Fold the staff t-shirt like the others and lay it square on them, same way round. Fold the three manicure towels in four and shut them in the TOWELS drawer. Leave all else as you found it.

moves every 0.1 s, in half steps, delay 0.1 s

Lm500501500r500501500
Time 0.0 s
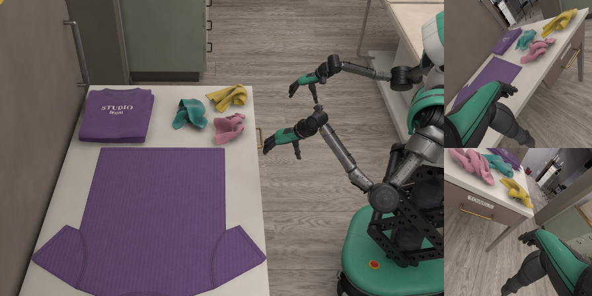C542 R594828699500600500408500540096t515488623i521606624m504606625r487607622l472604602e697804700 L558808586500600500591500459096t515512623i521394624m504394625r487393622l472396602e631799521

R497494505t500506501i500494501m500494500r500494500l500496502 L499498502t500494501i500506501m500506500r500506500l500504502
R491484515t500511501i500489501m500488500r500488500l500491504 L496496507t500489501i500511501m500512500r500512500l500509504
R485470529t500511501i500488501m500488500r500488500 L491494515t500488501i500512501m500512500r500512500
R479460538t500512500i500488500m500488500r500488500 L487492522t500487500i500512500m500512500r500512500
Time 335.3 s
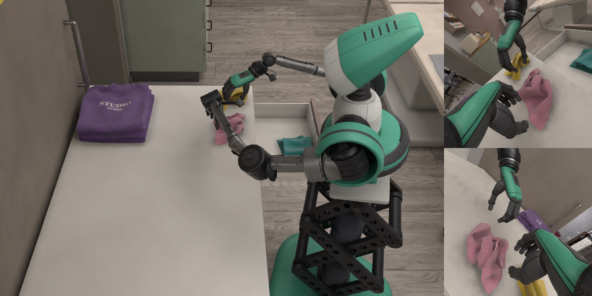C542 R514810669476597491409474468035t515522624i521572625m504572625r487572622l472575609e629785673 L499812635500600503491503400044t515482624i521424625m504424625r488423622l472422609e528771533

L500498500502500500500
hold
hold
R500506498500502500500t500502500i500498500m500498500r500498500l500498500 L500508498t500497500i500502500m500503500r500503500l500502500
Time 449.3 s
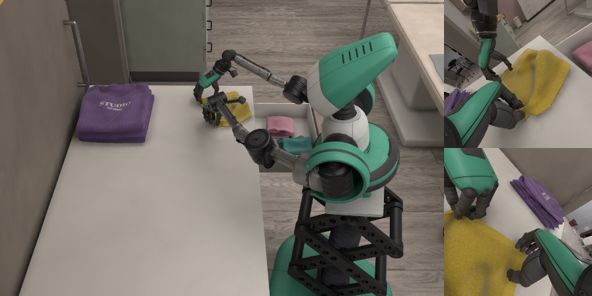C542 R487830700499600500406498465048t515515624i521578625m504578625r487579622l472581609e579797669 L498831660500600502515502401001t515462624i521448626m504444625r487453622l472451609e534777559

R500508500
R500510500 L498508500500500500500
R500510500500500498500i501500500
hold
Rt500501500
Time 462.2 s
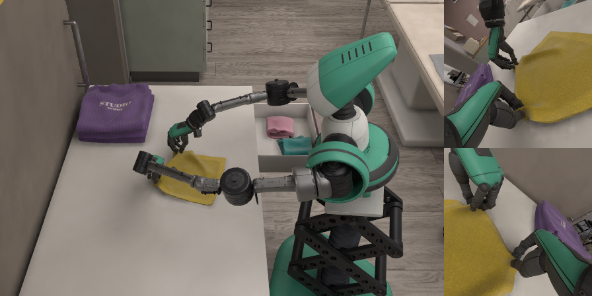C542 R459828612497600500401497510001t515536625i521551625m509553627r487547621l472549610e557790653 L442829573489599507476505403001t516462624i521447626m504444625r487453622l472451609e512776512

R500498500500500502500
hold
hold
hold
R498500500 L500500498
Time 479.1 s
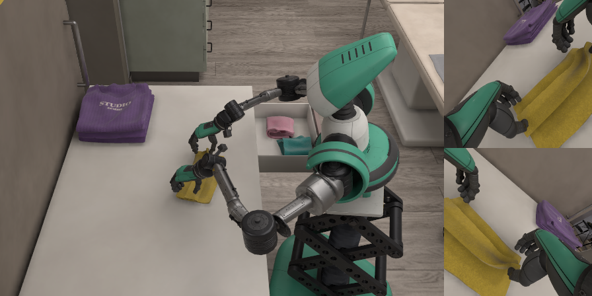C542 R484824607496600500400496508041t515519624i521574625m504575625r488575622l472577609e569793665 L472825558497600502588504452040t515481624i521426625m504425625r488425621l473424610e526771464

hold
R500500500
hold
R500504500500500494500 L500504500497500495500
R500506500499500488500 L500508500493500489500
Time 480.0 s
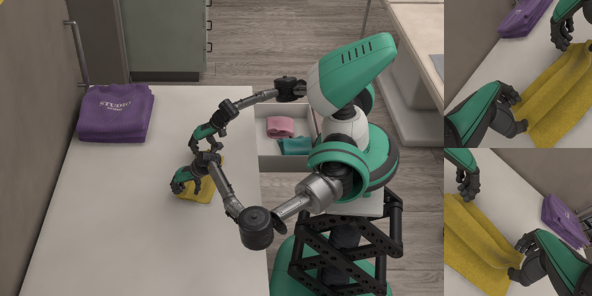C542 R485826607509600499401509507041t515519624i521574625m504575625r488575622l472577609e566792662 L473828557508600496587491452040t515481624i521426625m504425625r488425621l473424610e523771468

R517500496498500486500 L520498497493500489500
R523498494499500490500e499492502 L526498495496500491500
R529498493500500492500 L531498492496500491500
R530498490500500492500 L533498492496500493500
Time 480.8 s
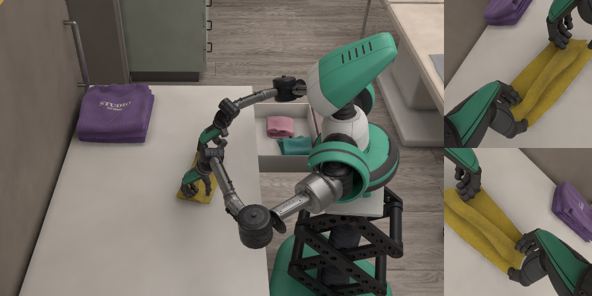C542 R495827604525597498404525507041t515519624i521574625m504575625r488575622l472577609e565791662 L484828555522597488585475454040t515481624i521426625m504425625r488425621l473424610e523770468

R530500490501500496500 L531500492497500497500
R530498490501500496500 L531500492499500494500
R529498491499500494500 L531498492499500494500
R527498493 L529498493
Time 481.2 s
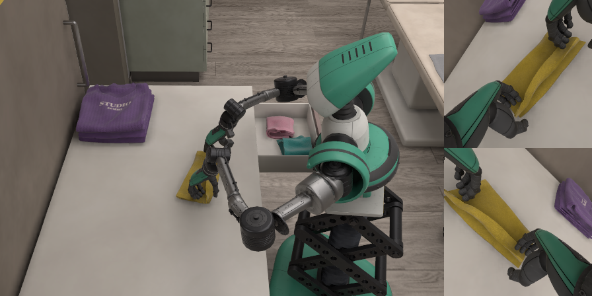C542 R502826602528596498404528507041t515519624i521574625m504575625r488575622l472577609e567792663 L491828553525596486584472454040t515481624i521426625m504425625r488425621l473424610e525770466

R525496494499500496500 L525496494498500499500e504490493
R523492494 L523492494
R521484495 L521482495500500498500
R519478495 L519476495
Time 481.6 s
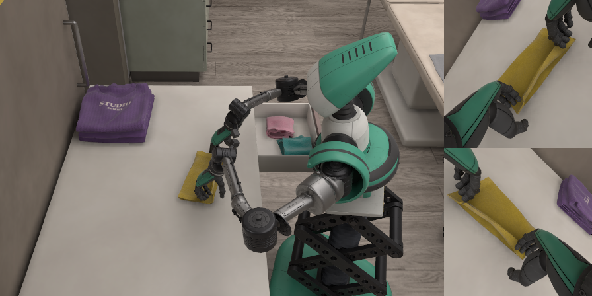C542 R507826601530595497405531507041t515519624i521574625m504575625r488575622l472577609e568793664 L496827551526595485584470455040t515481624i521426625m504425625r488425621l473424610e526768464

R515476496 L514476497
R510482498 L510482498
R504490499
hold
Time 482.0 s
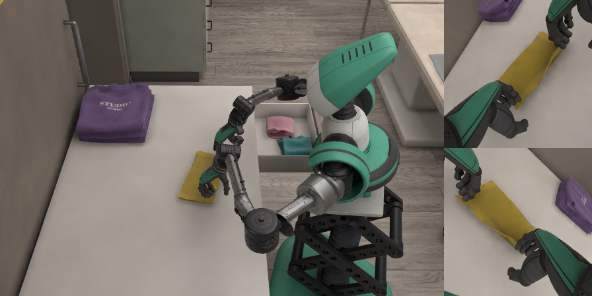C542 R511821600530595497405531507041t515519624i521574625m504575625r488575622l472577609e568792665 L500822550527595485584469455040t515481624i521426625m504425625r488425621l473424610e527767462

hold
hold
R496494501500500502500 L499492494500504502500
R490490502501500504500 L493486487503506503500
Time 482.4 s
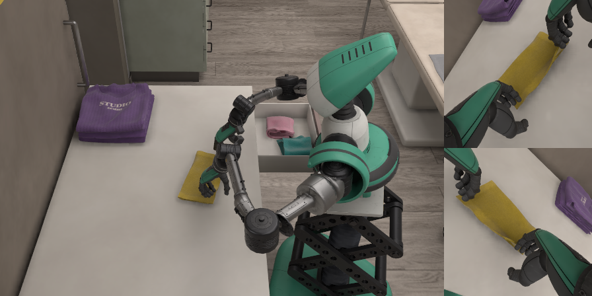C542 R511821600531595498405531507041t515519624i521574625m504575625r488575622l472577609e568792665 L500822550527595485584469455040t515481624i521426625m504425625r488425621l473424610e527767462

R483488504501500506500 L487480481503510505500
R478488504501500506500 L483478475503512505500
R475494506501500506500 L482476471503514505500
R471500507500500506500e496492501 L480476472504516507500
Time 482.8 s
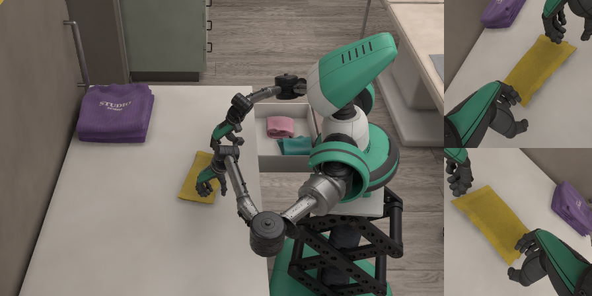C542 R507819601527596498404527507041t515519624i521574625m504575625r488575622l472577609e567790664 L497818546522596485581473448040t515481624i521426625m504425625r488425621l473424610e530766458

R470506510500500508500 L478476472506516507500
R471510509 L478476472506516507500
R481516505501500506500 L478478472506516507500
R490518502 L477478473506518507500
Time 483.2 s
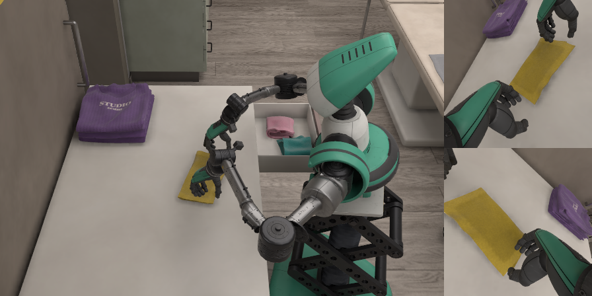C542 R500820603523597499403523508041t515519624i521574625m504575625r488575622l472577609e566790664 L492813540516598487575480437040t515481624i521426625m504425625r488425621l473424610e536765453

R498522500 L478478472506518507500
R502526500 L478478471506518507500
R508522498 L476478471506520507500
R512512497 L477480473505520505500
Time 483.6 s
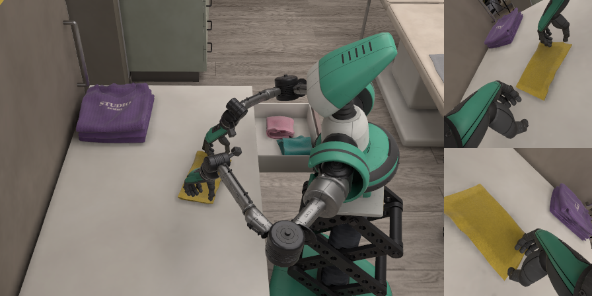C542 R500826603522598499403522508041t515519624i521574625m504575625r488575622l472577609e567791664 L487808534509599490566486427040t515481624i521426625m504425625r488425621l473424610e541764449

R519504495500500498500 L477480473507520504500
R529502493 L475480473507520504500
R537500491499502496500 L473480474506520507500
R543500489 L473480476505522505500
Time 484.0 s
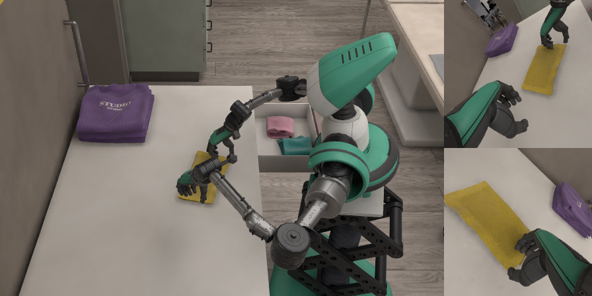C542 R505827601522597499403522508041t515519624i521574625m504575625r488575622l472577609e569793665 L481804529505600494555492417040t515481624i521426625m504425625r488425621l473424610e544763447

R543500489500500498500 L471480474507522504500
R542500487 L469482475507524504500
R538502488 L469484475507524504500
R532498490500496500500 L472484480507522502500
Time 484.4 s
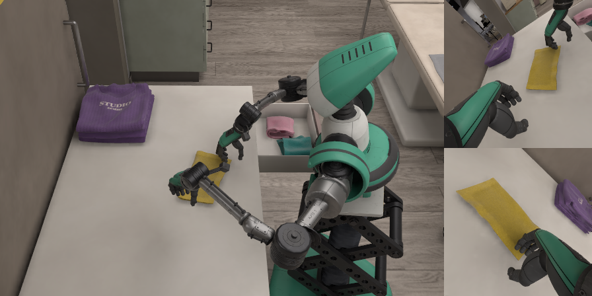C542 R514827599523597499403524508041t515519624i521574625m504575625r488575622l472577609e572794666 L474800524501600498540498408040t515481624i521426625m504425625r488425621l473424610e544763447

R522486490500490502500e502490508 L477488483505518503500
R514472490499484502500 L482490486505516503500
R508468490499484504500 L487492491504512501500
R504472491500488502500 L493496496502508501500
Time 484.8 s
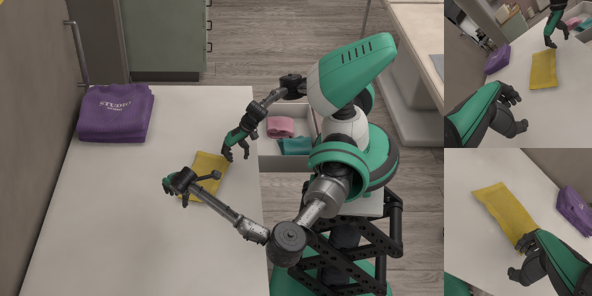C542 R518823597522598500402522500041t515519624i521574625m504575625r488575622l472577609e573793668 L469798520499600503527503404040t515481624i521426625m504425625r488425621l473424610e542764448

R499482496500494502500 L496498499
hold
hold
R502500500
hold
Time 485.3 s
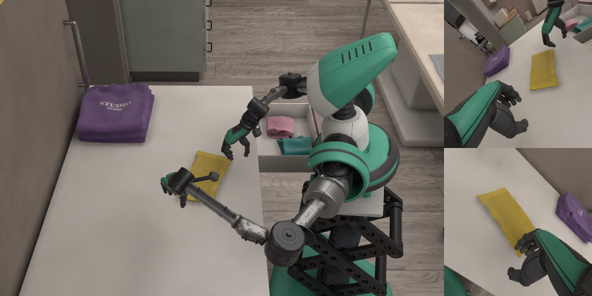C542 R518820596520598501402520496041t515519624i521574625m504575625r488575622l472577609e572792668 L469798520499600503525504403040t515481624i521426625m504425625r488425621l473424610e541764449

R498504500500502500500
R495508503500504500500
R493514504500508502500
R491518506500510502500
R489520507499510502500
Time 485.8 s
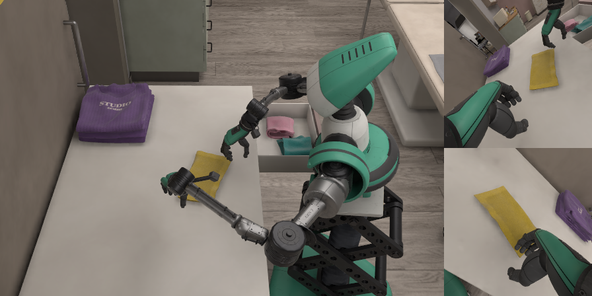C542 R517822596520598501402520499041t515519624i521574625m504575625r488575622l472577609e572792668 L469798520499600503525504403040t515481624i521426625m504425625r488425621l473424610e541764449

R489520507499510504500
R493516504500508502500
R495512503500506502500
hold
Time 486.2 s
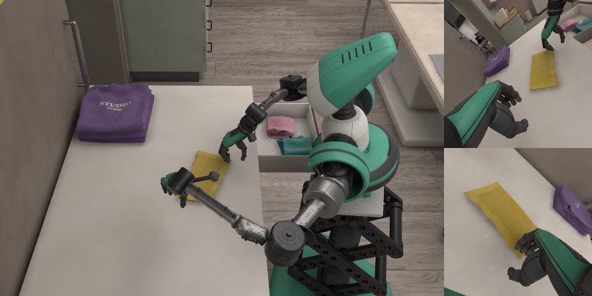C542 R515826598518598499402518506041t515519624i521574625m504575625r488575622l472577609e573794667 L469798520499600503525504403040t515481624i521426625m504425625r488425621l473424610e541764449

hold
hold
R500500500
R500502500
R500504500
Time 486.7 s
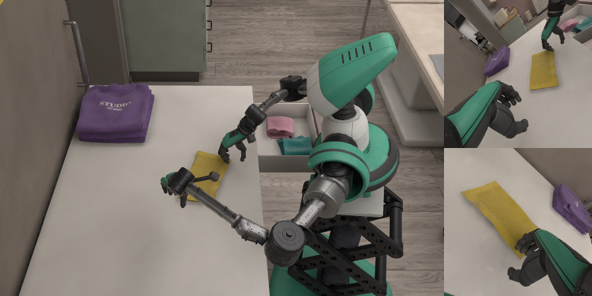C542 R514827598518598499402518507041t515519624i521574625m504575625r488575622l472577609e573794667 L469798520499600503525504403040t515481624i521426625m504425625r488425621l473424610e541764449

hold
R502504500
R502504500
R502504500
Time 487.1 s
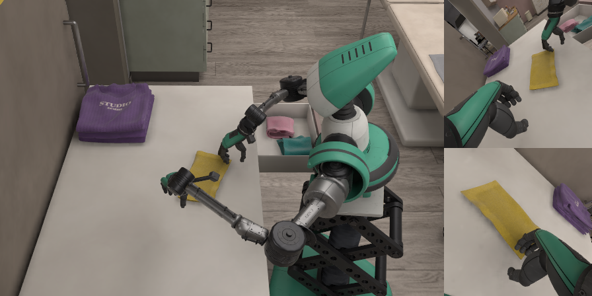C542 R514828598518598499402518507041t515519624i521574625m504575625r488575622l472577609e574795667 L469798520499600503525504403040t515481624i521426625m504425625r488425621l473424610e541764449

R502504501
hold
R500500500
hold
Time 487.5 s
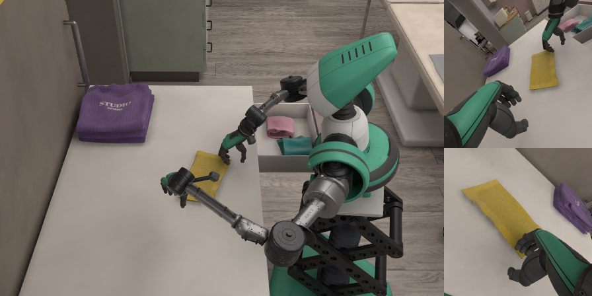C542 R515829598518598499402518507041t515519624i521574625m504575625r488575622l472577609e574795668 L469798520499600503525504403040t515481624i521426625m504425625r488425621l473424610e541764449

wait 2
R502500500
R502502500
R502504500
R500504500
R499504502
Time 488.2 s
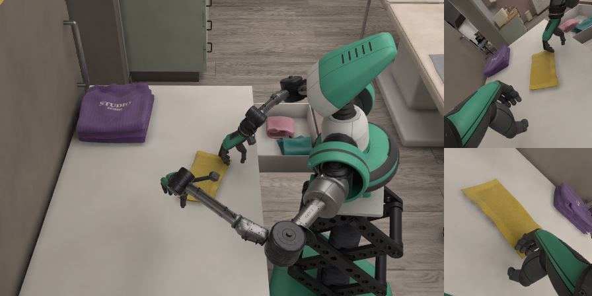C542 R515829598518598499402518507041t515519624i521574625m504575625r488575622l472577609e574795667 L469798520499600503525504403040t515481624i521426625m504425625r488425621l473424610e541764449

R498504507
R494504510
R494504510
R494504508
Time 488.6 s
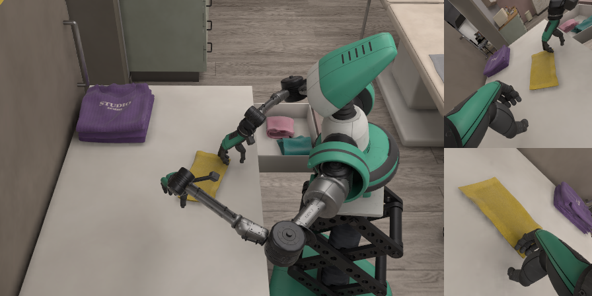C542 R514830599518598499402518507040t515519624i521574625m504575625r488575622l472577609e575795668 L469798520499600503525504403040t515481624i521426625m504425625r488425621l473424610e541764449

R494502510
R492502510
R492504508 L500500500
R491504506i500502500
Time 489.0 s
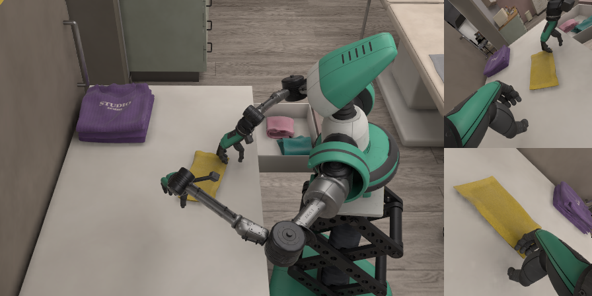C542 R513831601518598499402518507039t515519624i521573625m504574625r488575622l472577609e576795669 L469798520499600503525504403040t515481624i521426625m504425625r488425621l473424610e541764449

R489504507m501501501
R490504509
R492504508i501504501
R493504506
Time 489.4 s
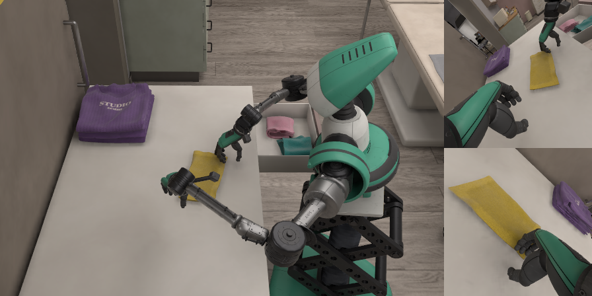C542 R511831602517598499402517507038t515519624i521572625m505572625r488575622l472577609e575795669 L469798520499600503525504403040t515481624i521426625m504425625r488425621l473424610e541764449

Rm499503501
Ri500505501m499504502
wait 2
R500488498500498500500t500495500i500510500m500509501r500505500l500505500
R501476496500492500500i500511500m499510500
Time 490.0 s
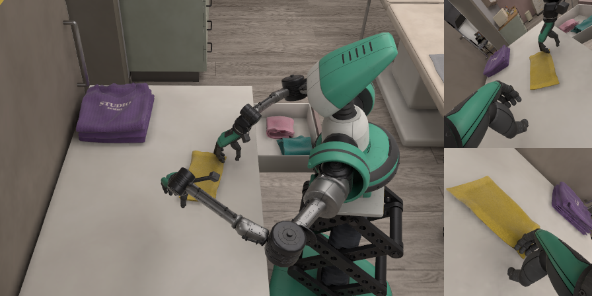C542 R510831602517599499402517507040t515519624i521574626m504573626r488575622l472577609e575795669 L469798520499600503525504403040t515481624i521426625m504425625r488425621l473424610e541764449

R498470492500484502500
R497468488501476504500i500499500m500500499
R492470485499468504500i500496500m501497500
R486478485497464505500i500496500
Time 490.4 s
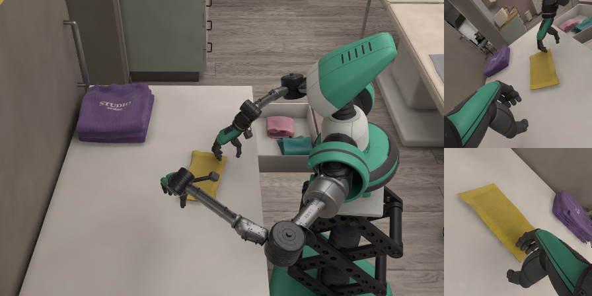C542 R509825601516599501401516496054t515514624i521584626m503583626r488580622l472582609e574793669 L468798520499600503525504403040t515481624i521426625m504425625r488425621l473424610e541764449

R482484486499464504500m500498500
R480486485499464504500
R477488483498464507500
R475490482498464507500
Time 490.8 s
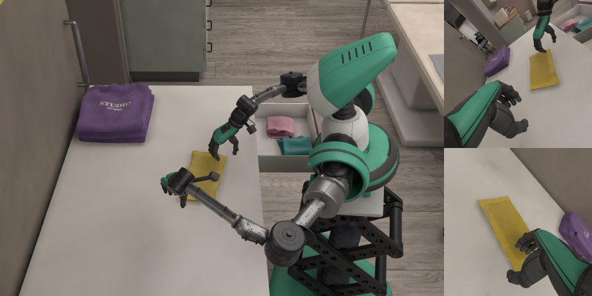C542 R506821598512599504405513470051t515514624i521580626m504579626r488580622l472582609e573791669 L469798520499600503525504403040t515481624i521426625m504425625r488425621l473424610e541764449

R475492482499464504500
R477496481499464504500
R477498481497464505500
R479500483497464503500
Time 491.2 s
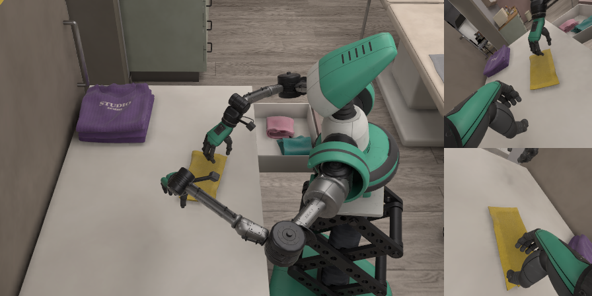C542 R500820594507600505417509445051t515514624i521580626m504579626r488580622l472582609e570790667 L469798520499600503525504403040t515481624i521426625m504425625r488425621l473424610e541764449

R479504481497462503500
R479508481497462503500
R478510479497464503500
R476512479497464503500
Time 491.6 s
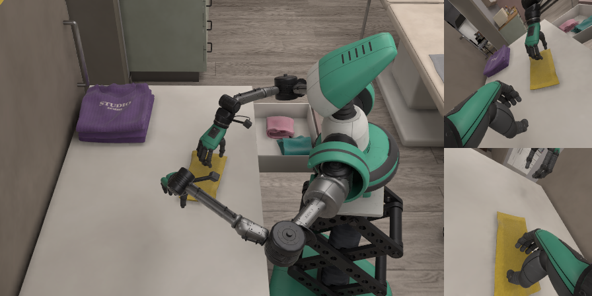C542 R495821590504600504435505424051t515514624i521580626m504579626r488580622l472582609e566791663 L469798520499600503525503403040t515481624i521426625m504425625r488425621l473424610e541764449

R476516479499464502500
R476518479499462502500
R478520477497462503500
R478520479497464503500
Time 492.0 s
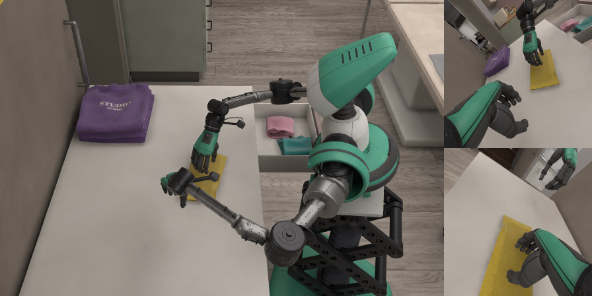C542 R490824585502600502458503409051t515514624i521580626m504579626r488580622l472582609e561792657 L469798520499600503525503403040t515481624i521426625m504425625r488425621l473424610e541764449

R481518482499472502500
R486514487498480500500
R494508493498488500500
hold
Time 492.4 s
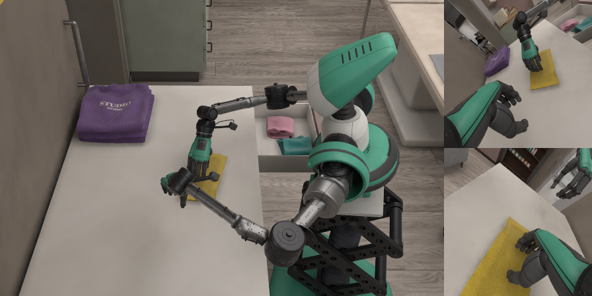C542 R485828581500600500478500402051t515514624i521580626m504579626r488580622l472582609e556792649 L468798520499600503525504403040t515481624i521426625m504425625r488425621l473424610e541764449

hold
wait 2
R500500500
R499500502
hold
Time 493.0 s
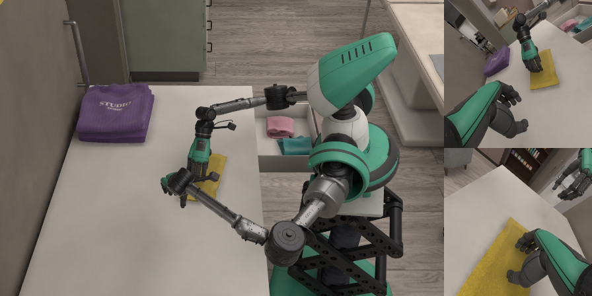C542 R485828581500600500480500402051t515514624i521580626m504579626r488580622l472582609e556792649 L469798520499600503525504403040t515481624i521426625m504425625r488425621l473424610e541764449

R500500500
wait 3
R500504500
R500506500
R502506500
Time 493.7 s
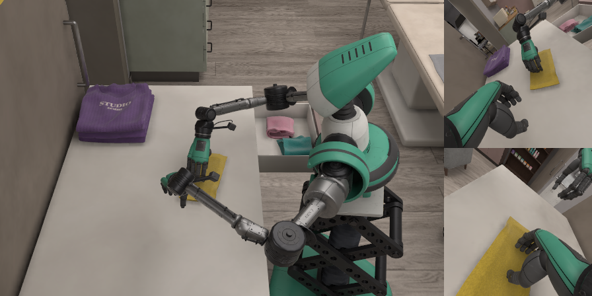C542 R485828581500600500480500402051t515514624i521580626m504579626r488580622l472582609e556793649 L469798520499600503525504403040t515481624i521426625m504425625r488425621l473424610e541764449

R502506500
R500506500
R500506502
R500506500
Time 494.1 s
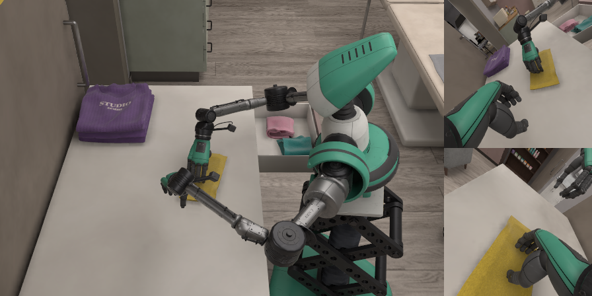C542 R485830581500600500480500402051t515514624i521580626m504579626r488580622l472582609e556793649 L469798520499600503525504403040t515481624i521426625m504425625r488425621l473424610e541764449

R500506500
R500506500i500499500
hold
Rt499501501
hold
Rm500501500
hold
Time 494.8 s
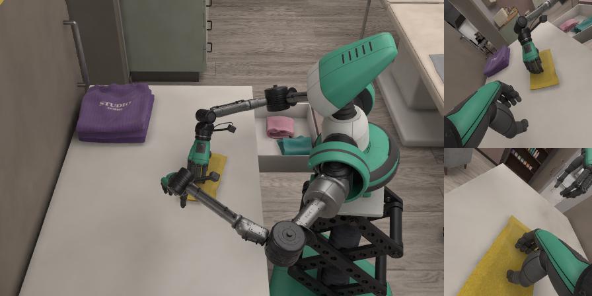C542 R485831581500600499480499402050t515514625i521579626m504579625r488580622l472582609e556794649 L469798520499600503525504403040t515481624i521426625m504425625r488425621l473424610e541764449

R500506502t500505500i500495500m500495500r500495500l500495500
hold
Ri500495500m500495500r500495500l500495500
Rt500506499i500494500m500495500r500495500l500495500
Ri500494500m500495500r500494500l500495500
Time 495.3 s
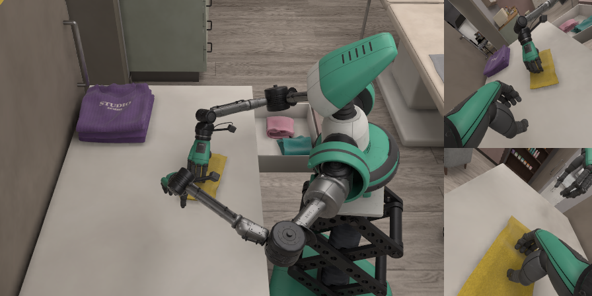C542 R485831581500600500480500402044t515516625i521576626m504575625r488575622l472577609e556794649 L469798520499600503525504403040t515481624i521426625m504425625r488425621l473424610e541764449

Rt500506500i500494500m500495500r500495500l501495500
Rt500505500i500494500m500495500r500494500l501495500
R500508500t500505500i500493500m500495500r500494500l500495500
Rt500506500i500493500m500495500r500494500l500495500
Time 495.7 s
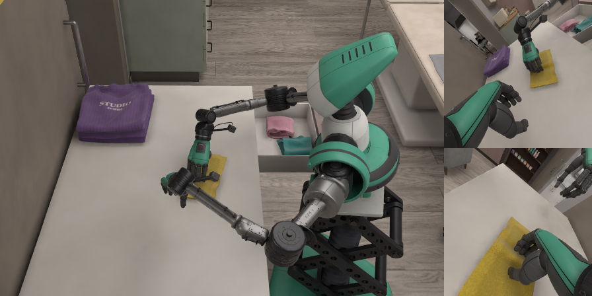C542 R485831581500600500480499402034t515520625i521570626m504569625r488568622l473570609e556794649 L469798520499600503525504403040t515481624i521426625m504425625r488425621l473424610e541764449

Rt500506499i500493499m500495500r500494500l500495500
R500506502t500507499i500492499m500495500r500494500l500495500
Rt500507499i500493499m500495500r500494500l500495500
Rt500505500m500496500r500494499l500495500
